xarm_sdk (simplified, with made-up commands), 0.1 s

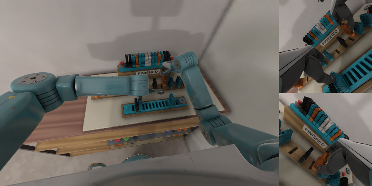R 547 -226 897, 0 0 -100, 100 0 0, 28, tips 15 16 124, 15 75 125, 6 43 66. L 457 -60 895, -1 -1 -100, -100 1 1, 40, tips 14 -9 124, 15 -84 125, 6 -44 74. Base. Camera 131 -10 1370, 56 -9 -82, -15 -99 0
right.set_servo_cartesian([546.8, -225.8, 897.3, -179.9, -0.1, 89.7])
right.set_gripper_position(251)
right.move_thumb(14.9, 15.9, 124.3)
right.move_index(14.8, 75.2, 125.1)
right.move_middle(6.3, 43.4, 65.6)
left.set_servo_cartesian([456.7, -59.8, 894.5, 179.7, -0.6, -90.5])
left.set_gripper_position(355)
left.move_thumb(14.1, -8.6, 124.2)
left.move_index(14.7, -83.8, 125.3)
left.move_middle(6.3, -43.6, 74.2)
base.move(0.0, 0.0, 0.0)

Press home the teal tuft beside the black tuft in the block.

right.set_servo_cartesian([547.7, -226.0, 927.3, -179.8, -0.2, 89.8])
right.set_gripper_position(121)
right.move_thumb(15.6, 31.6, 122.1)
right.move_index(16.4, 59.3, 122.1)
right.move_middle(6.3, 43.4, 64.1)
left.set_servo_cartesian([455.1, -57.4, 881.5, 180.0, -0.1, -90.4])
left.set_gripper_position(349)
left.move_thumb(15.1, -9.1, 124.5)
left.move_index(14.8, -84.0, 125.3)
left.move_middle(6.3, -43.7, 73.6)
